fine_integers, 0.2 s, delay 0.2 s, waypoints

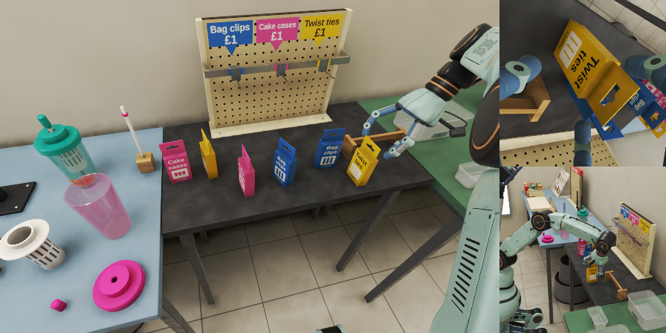R 454 -248 117, -2 50 -86, -4 86 50, 82, tips 0 -49 146, 42 24 146, -43 25 146. Base. Camera 85 191 517, 67 -16 -72, -24 -97 0
45359,-24797,11692,609,-30240,-8139,8201,0,-4879,14646,4246,2441,14631,-4271,2450,14637,0,0,0

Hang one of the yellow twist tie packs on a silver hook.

45166,-23325,8112,684,-30233,-8116,8126,0,-4858,14614,4237,2482,14605,-4283,2448,14630,-40,14,0
